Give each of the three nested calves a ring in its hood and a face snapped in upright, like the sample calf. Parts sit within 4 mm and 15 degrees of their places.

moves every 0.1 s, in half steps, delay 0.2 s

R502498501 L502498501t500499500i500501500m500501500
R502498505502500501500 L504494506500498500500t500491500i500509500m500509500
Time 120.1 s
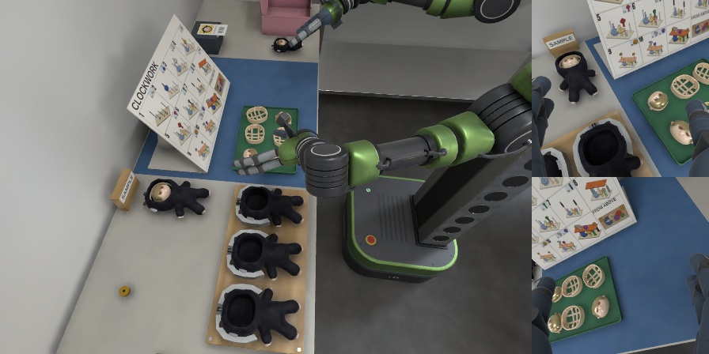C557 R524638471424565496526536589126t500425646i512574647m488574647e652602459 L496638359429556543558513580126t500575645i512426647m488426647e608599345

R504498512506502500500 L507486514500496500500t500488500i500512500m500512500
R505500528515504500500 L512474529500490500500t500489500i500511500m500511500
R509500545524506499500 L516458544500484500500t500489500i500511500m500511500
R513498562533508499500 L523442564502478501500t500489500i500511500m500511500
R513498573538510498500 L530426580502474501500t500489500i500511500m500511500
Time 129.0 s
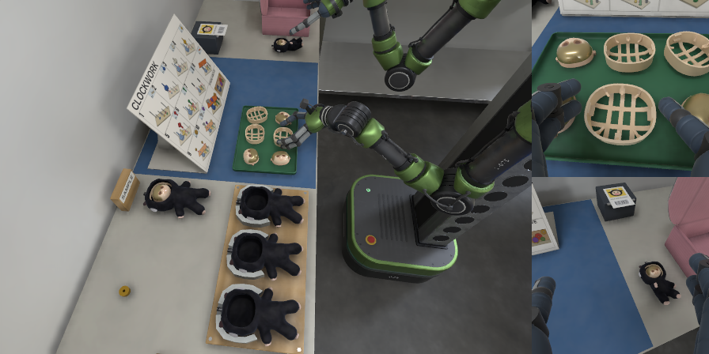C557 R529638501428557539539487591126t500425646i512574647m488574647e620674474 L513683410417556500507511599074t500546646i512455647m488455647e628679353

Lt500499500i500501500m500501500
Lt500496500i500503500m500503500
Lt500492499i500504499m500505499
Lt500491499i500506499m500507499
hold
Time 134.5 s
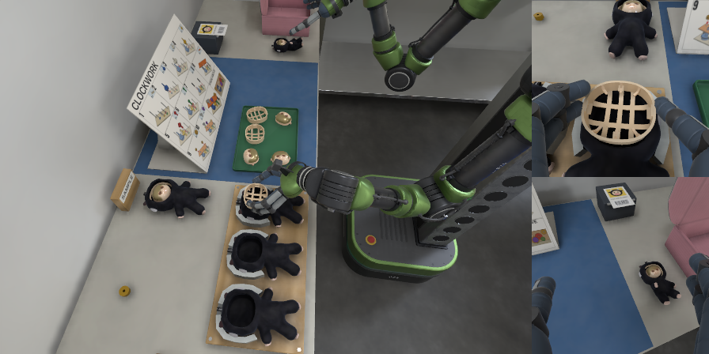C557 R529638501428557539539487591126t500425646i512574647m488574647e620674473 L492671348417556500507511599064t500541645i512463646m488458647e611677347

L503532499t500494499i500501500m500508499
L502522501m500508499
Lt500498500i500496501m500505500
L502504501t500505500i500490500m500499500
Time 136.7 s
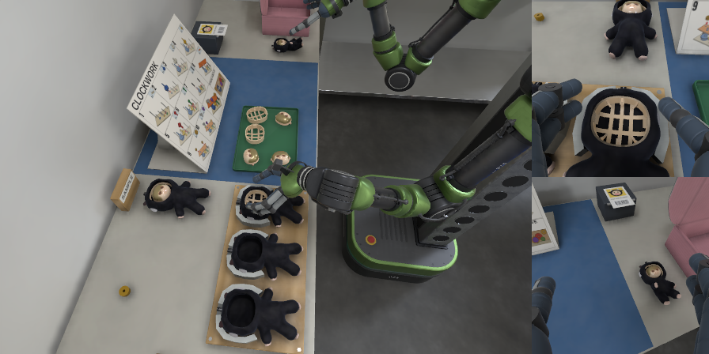C557 R529638501428557539539487591126t500425646i512574647m488574647e620674473 L492669348417556500507511599078t500548646i512454647m488453647e611677347

hold
L501498513500504500500
L502496531502508501500
L502494564501514503500t500496500i500502500m500503500
L501494591501520503500t500498500m500502500
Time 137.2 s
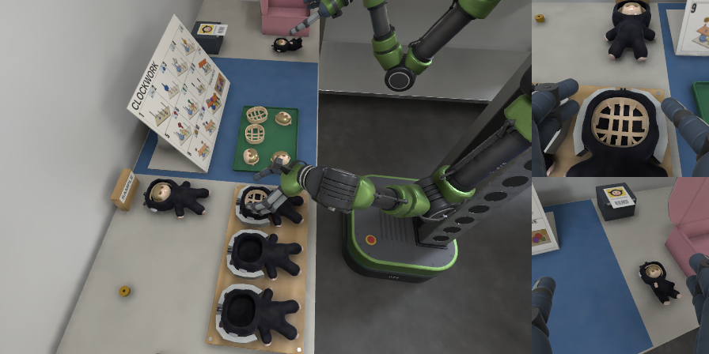C557 R529638501428557539539487591126t500425646i512574647m488574647e620674473 L492669348417556500508511599081t500550646i512452647m488452647e611677347

L500494615501524503500t500496500m500503500
L501494628501528503500t500501500m500501500
L500496634501530503500t500501500m500499500
L501498637501530503500t500501500m500499500
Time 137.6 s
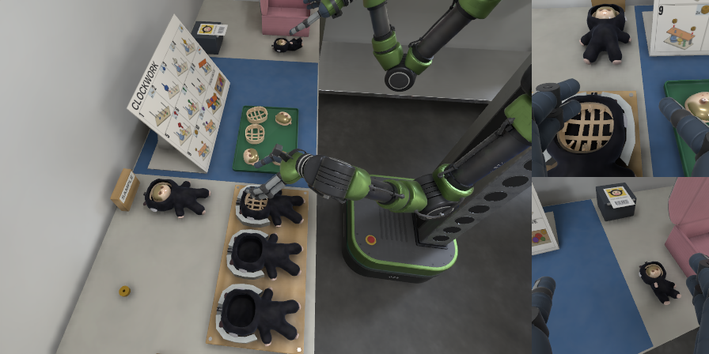C557 R529638501428557539539487591126t500425646i512574647m488574647e620674473 L492668361417555508517511598077t500547646i512453647m488453647e610677349

L499506636501530503500
L499512636502530501500
L500518634502530501500
L500522634501530503500
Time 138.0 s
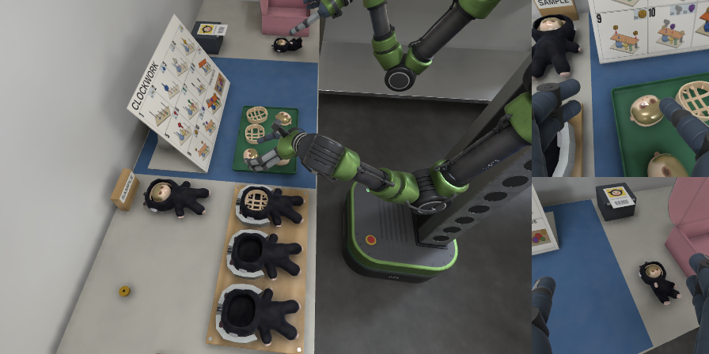C557 R529638501428557539539487591126t500425646i512574647m488574647e620674473 L492668383419554521532511594077t500548646i512453647m488453647e608676352

L501524633501530503500
L501526633503530503500
L500526624503530503500
L500526615502530501500
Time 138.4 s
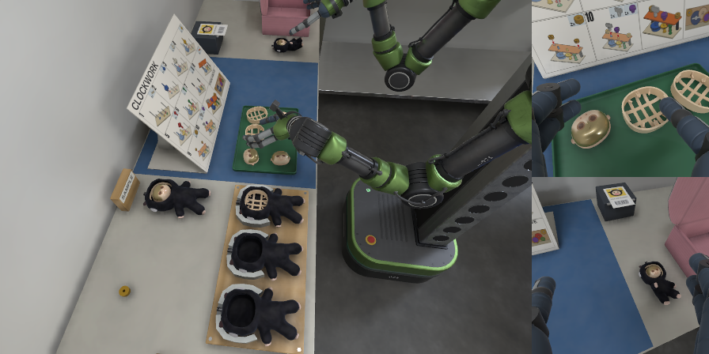C557 R529638501428557539539487591126t500425646i512574647m488574647e620674473 L491671406423554535547511588077t500548646i512453647m488453647e604675356

L500526600501530503500
L499524584502528501500
L501520565501522503500
L501514544502516501500
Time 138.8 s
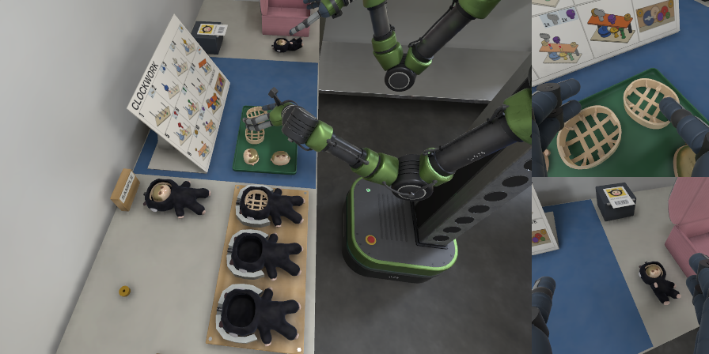C557 R529638501428557539539487591126t500425646i512574647m488574647e620674473 L491676425429552547561511579077t500548646i512453647m488453647e598672361

L503508525
hold
L501500503
hold
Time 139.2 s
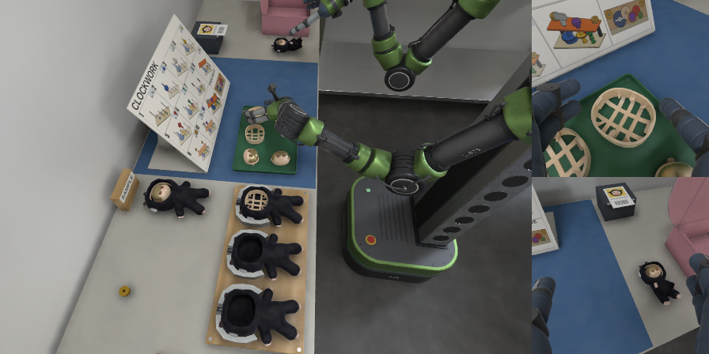C557 R529638501428557539539487591126t500425646i512574647m488574647e620674473 L491679434434551555569511572077t500548646i512453647m488453647e595671364

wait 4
L502496496
hold
hold
hold
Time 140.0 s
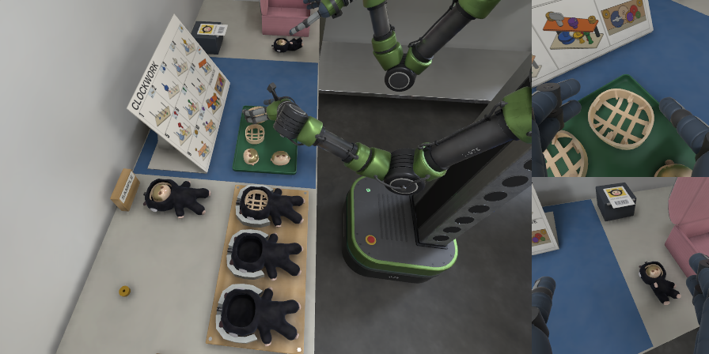C557 R529638501428557539539487591126t500425646i512574647m488574647e620674473 L491679435435551555569511572077t500548646i512453647m488453647e594670364

hold
L502508501
L502518501499500502500
L502524501
L502524501t500496500i500504500m500504500
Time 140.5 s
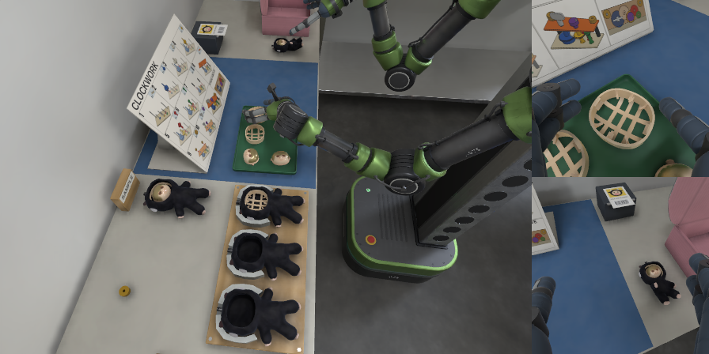C557 R529638501428557539539487591126t500425646i512574647m488574647e620674473 L491680435435551555569511572077t500548646i512453647m488453647e594670364

L502518501t500495500m500505500
Lt500495500i500504500
L503504499t500495500i500505500m500505500
Lt500498500i500501500m500502500
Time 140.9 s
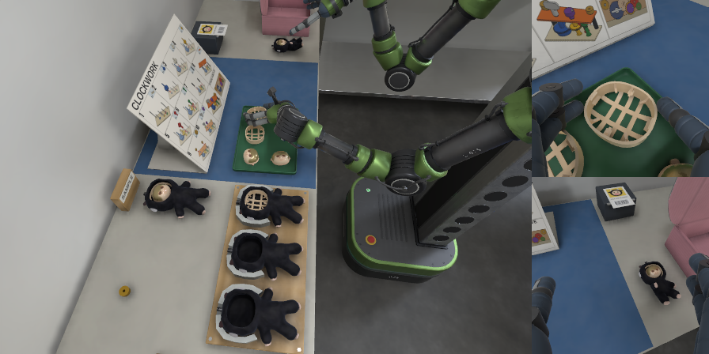C557 R529638501428557539539487591126t500425646i512574647m488574647e620674473 L491683435434551555569511572071t500544646i512456647m488456647e595671364

Lt500495500i500503500m500504500
Lt500492499i500505499m500507499
hold
L501498498t500491499i500506499m500510499
L501490498m500512499
L501480498t500493500m500510500
